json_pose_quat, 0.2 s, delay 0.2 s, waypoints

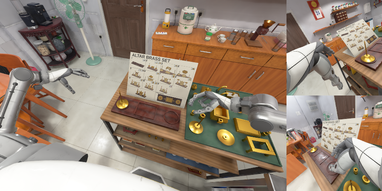R 490 -121 188, -35 66 -67, 88 47 1, 30, tips 15 27 134, 26 74 135, 7 74 135, -11 43 71. L 466 523 178, 25 -38 -89, -88 30 -38, 104, tips 9 10 133, 25 -112 135, 6 -113 135, -11 -113 131. Base. Camera 126 23 652, 60 19 -77, 30 -95 0
{"right": {"position": [0.490, -0.121, 0.188], "rotation": [0.349, -0.467, -0.784, -0.213], "gripper": 0.030, "thumb": [0.015, 0.027, 0.134], "index": [0.026, 0.074, 0.135], "middle": [0.007, 0.074, 0.135], "ring": [-0.011, 0.043, 0.071]}, "left": {"position": [0.466, 0.523, 0.178], "rotation": [0.002, 0.543, -0.806, 0.234], "gripper": 0.104, "thumb": [0.009, 0.010, 0.133], "index": [0.025, -0.112, 0.135], "middle": [0.006, -0.113, 0.135], "ring": [-0.011, -0.113, 0.131]}, "base": [0.000, 0.000, 0.000]}

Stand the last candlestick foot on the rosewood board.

{"right": {"position": [0.487, -0.180, 0.188], "rotation": [0.352, -0.457, -0.790, -0.205], "ring": [-0.011, 0.043, 0.072]}, "left": {"position": [0.466, 0.523, 0.177], "rotation": [0.005, 0.541, -0.809, 0.229]}}
